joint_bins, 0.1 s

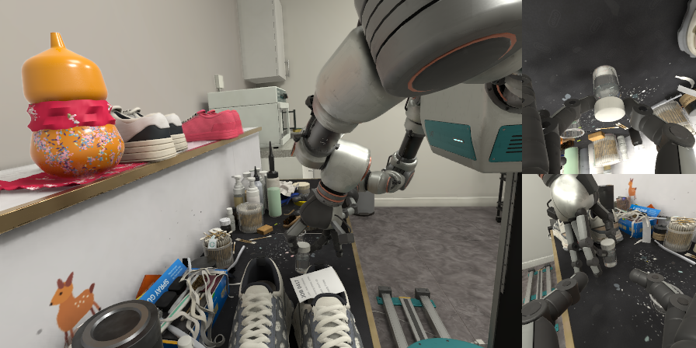R joints 7 32 -59 130 16 -24 96, 417 44 90, 42 89 -17, 91 -42 0, 47, tips 0 -34 145, 23 102 129, 0 31 146, -23 103 129. L joints 102 47 -124 124 -123 49 122, 476 181 59, 40 -22 -89, 80 56 22, 27, tips 0 23 144, 23 -89 140, 0 -21 146, -23 -78 145. Torso joints 631. Camera 428 777 373, 21 -95 -22, -98 -20 -8

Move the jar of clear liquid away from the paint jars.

128 128 128 128 128 128 128 96 128 128 128 128 128 128 128 128 128 128 128 128 128 128 128 128 128 128 128 24 128 128 128 128 128 128 128 125 130 128 128 128 128
